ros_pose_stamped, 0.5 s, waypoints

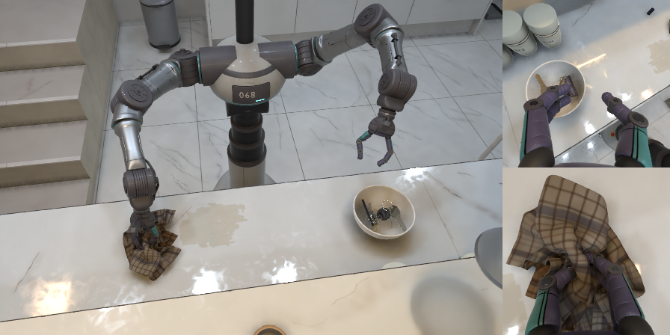R 501 -318 15, 42 -11 -90, -14 -99 6, 0, tips 0 -10 96, 8 2 97, -8 2 97. L 449 231 192, 54 -34 -77, -53 -85 0, 34, tips 0 23 96, 8 -22 96, -8 -22 96. Camera 968 -121 863, -62 9 -78, 14 99 0
right_pose: {position: {x: 0.5007, y: -0.3177, z: 0.0152}, orientation: {x: 0.973, y: -0.060, z: 0.217, w: 0.044}}
right_gripper: {position: 0.0003}
right_thumb: {thumb_x: 0.0000, thumb_y: -0.0096, thumb_z: 0.0964}
right_index: {index_x: 0.0076, index_y: 0.0019, index_z: 0.0975}
right_middle: {middle_x: -0.0076, middle_y: 0.0021, middle_z: 0.0968}
left_pose: {position: {x: 0.4487, y: 0.2306, z: 0.1917}, orientation: {x: 0.904, y: -0.259, z: 0.327, w: 0.096}}
left_gripper: {position: 0.0336}
left_thumb: {thumb_x: 0.0000, thumb_y: 0.0229, thumb_z: 0.0958}
left_index: {index_x: 0.0076, index_y: -0.0220, index_z: 0.0962}
left_middle: {middle_x: -0.0076, middle_y: -0.0219, middle_z: 0.0963}

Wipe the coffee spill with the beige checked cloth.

right_pose: {position: {x: 0.5143, y: -0.3416, z: 0.0130}, orientation: {x: 0.971, y: -0.081, z: 0.220, w: 0.049}}
right_gripper: {position: 0.0000}
right_thumb: {thumb_x: 0.0000, thumb_y: 0.0181, thumb_z: 0.0763}
right_index: {index_x: 0.0076, index_y: -0.0213, index_z: 0.0813}
right_middle: {middle_x: -0.0076, middle_y: -0.0202, middle_z: 0.0817}
left_pose: {position: {x: 0.4492, y: 0.2301, z: 0.1915}, orientation: {x: 0.904, y: -0.259, z: 0.327, w: 0.096}}
left_thumb: {thumb_x: 0.0000, thumb_y: 0.0225, thumb_z: 0.0961}
left_index: {index_x: 0.0076, index_y: -0.0222, index_z: 0.0962}
left_middle: {middle_x: -0.0076, middle_y: -0.0220, middle_z: 0.0962}
